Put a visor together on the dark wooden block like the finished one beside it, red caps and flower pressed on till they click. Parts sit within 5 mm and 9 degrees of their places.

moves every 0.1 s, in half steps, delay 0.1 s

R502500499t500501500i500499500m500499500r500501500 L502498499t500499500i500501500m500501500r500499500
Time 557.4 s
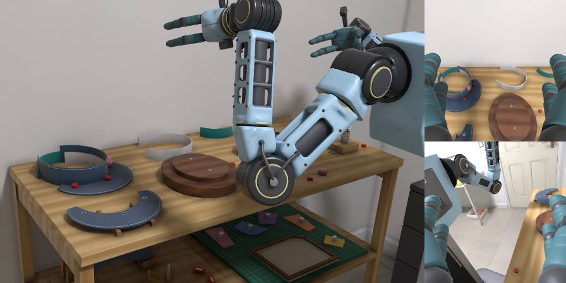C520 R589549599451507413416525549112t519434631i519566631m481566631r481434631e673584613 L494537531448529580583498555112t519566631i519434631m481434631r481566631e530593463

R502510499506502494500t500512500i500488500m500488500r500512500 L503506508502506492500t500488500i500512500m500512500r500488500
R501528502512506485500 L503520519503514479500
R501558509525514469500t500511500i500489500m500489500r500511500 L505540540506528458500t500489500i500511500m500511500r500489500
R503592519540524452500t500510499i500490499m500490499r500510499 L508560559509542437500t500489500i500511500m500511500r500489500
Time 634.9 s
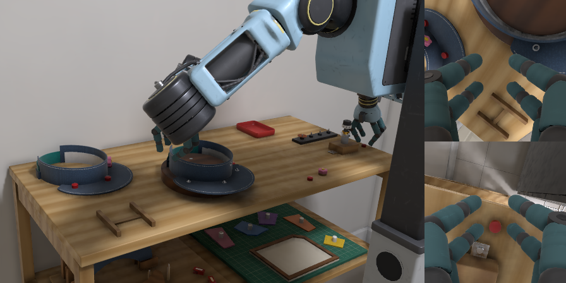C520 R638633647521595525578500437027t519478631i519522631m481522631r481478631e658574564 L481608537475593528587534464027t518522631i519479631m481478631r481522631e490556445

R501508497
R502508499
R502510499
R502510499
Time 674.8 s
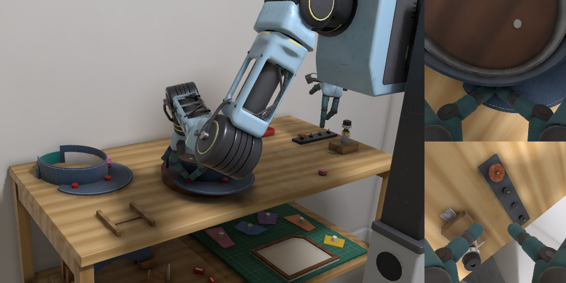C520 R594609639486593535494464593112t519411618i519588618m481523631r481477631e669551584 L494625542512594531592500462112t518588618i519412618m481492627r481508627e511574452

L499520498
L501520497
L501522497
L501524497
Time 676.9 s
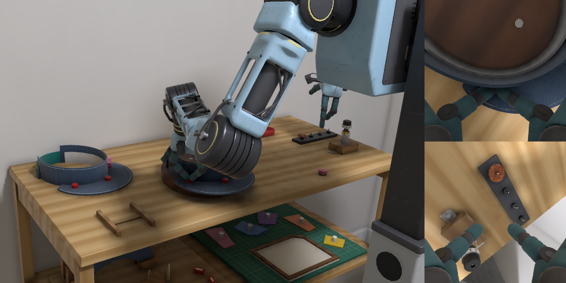C520 R594609639486593535494464593112t519411618i519588618m481523631r481477631e669552585 L494625542512595530593500462112t518588618i519412618m481492627r481509627e511574452

Lm500491500r500508499
Lm500493498r500507498
hold
Lm500493498r500508499
Lm500486503r500514503
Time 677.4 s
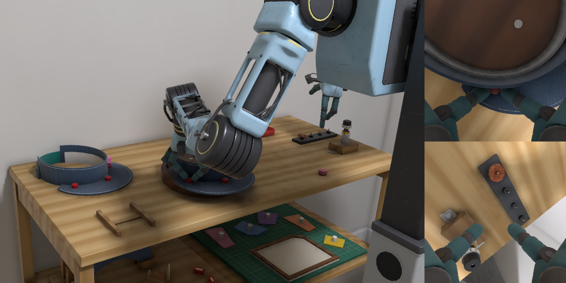C520 R594609639486593535494464593112t519411618i519588618m481523631r481477631e669551585 L494626542513595530593500462112t518588618i519412618m481486625r481515625e511574452

Lm500485504r500513504
Lm500491504r500508504
Lm500495503r500505503
Lm500497503r500504503
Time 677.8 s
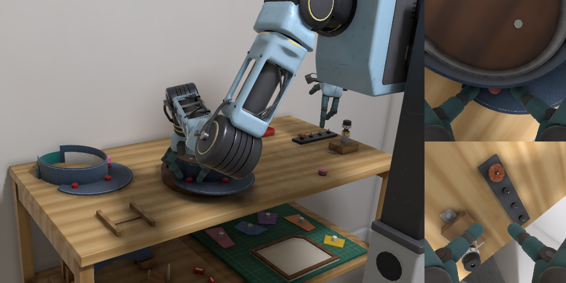C520 R594609639486593535494464593112t519411618i519588618m481523631r481477631e669551585 L494626542513595530593500462112t518588618i519412618m481473629r481527629e511574452

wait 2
Lm500498501e491494497
Lm500497501e477486494
L499500498m500497501e464478488
L499488496m500497501e462476486
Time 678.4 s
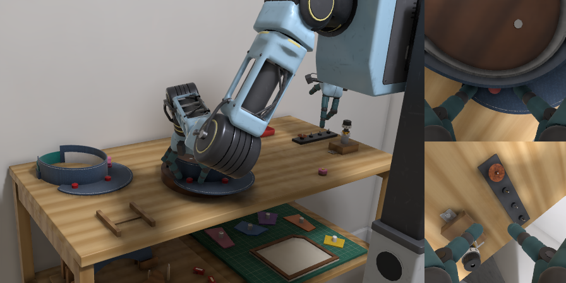C520 R594609639486593535494464593112t519411618i519588618m481523631r481477631e669551585 L494625542512595530593500462112t518588618i519412618m481471631r481530631e510573452

L497472492m500497500
L499446491502500499500m500499500
L506422494m500501499
L534418509506500498500m500502499
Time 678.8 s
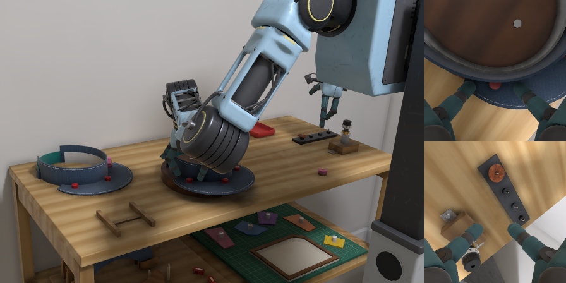C520 R594609639486593535494464593112t519411618i519588618m481523631r481477631e669551585 L494622541512595530593500462112t518588618i519412618m481468632r481530631e505570450

L573430528509498499500
L612452547514494496500m500501500
L636470559517492496500
L650484565518490495500
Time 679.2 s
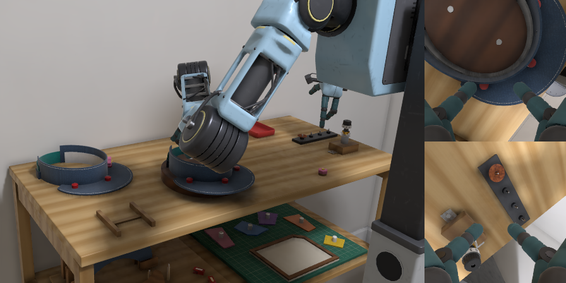C520 R594609639486593535494464593112t519411618i519588618m481523631r481477631e669551584 L502611544513593534593501464112t518588618i519412618m481470631r481530631e506571450

L655494569520492494500
L655504569520492494500
L655514569520492494500
L655522566520492494500
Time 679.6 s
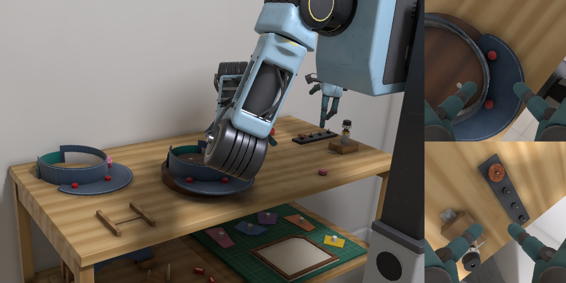C520 R594609639486593535494464593112t519411618i519588618m481523631r481477631e669551585 L526609555513589543595502468112t518588618i519412618m481470631r481530631e517577456

L655528566520492494500
L655532566520492494500
L652532565520492494500e588512540
L652534565520492494500
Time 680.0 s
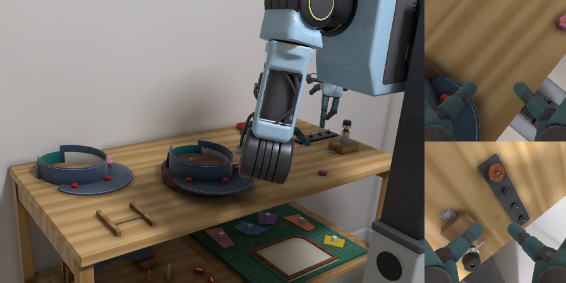C520 R594609639486593535494464593112t519411618i519588618m481523631r481477631e669551585 L550613566513584552596502473112t518588618i519412618m481470631r481530631e531581462

L652534565520494494500
L647536561519494492500
L637542556517496494500
L607546543516496495500e552490540
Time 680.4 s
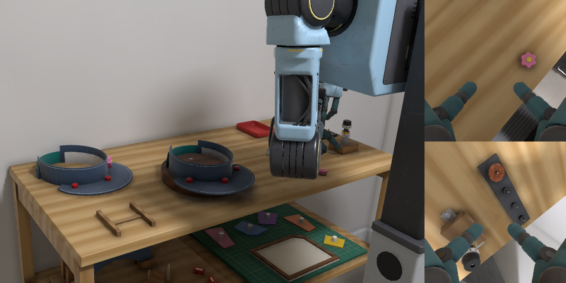C520 R594609639486593535494464593112t519411618i519588618m481523631r481477631e669551585 L574619577513578561597501478112t518588618i519412618m481470631r481530631e546582469

L570550526e516496535
L535542510e492500524
L513530501
hold
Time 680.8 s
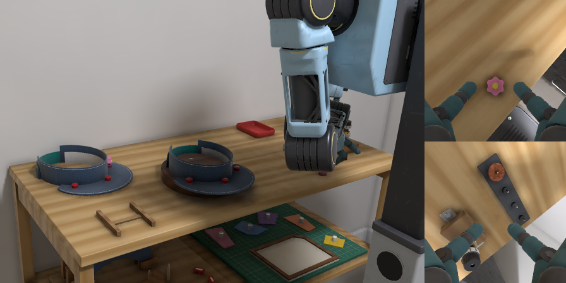C520 R595609639486593535494464593112t519411618i519588618m481523631r481477631e669552585 L588625583513574566598501480112t518588618i519412618m481470631r481530631e552581475

hold
hold
hold
hold
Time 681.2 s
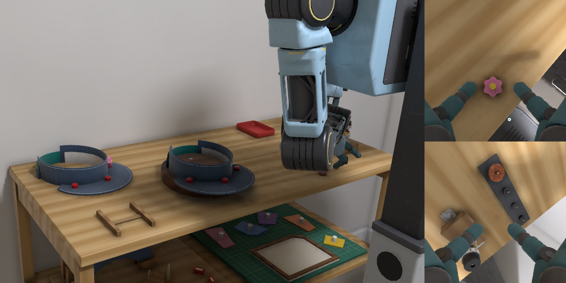C520 R594609639486593535494464593112t519411618i519588618m481523631r481477631e669551585 L588627583514574566598500480112t518588618i519412618m481470631r481530631e551581476

L497502499
L498506501
L497510502
L498512501
L499514498
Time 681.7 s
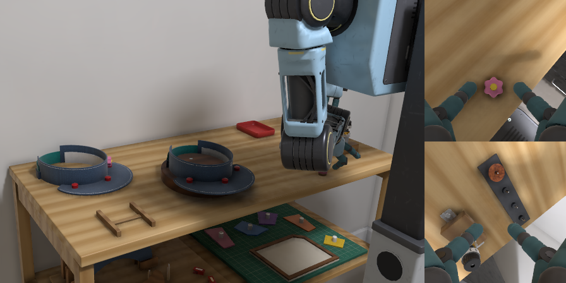C520 R594609639486593535494464593112t519411618i519588618m481523631r481477631e669552585 L588628583514574566598500480112t518588618i519412618m481470631r481530631e551581476

L501514497
L501514497
L499514498
L499514498
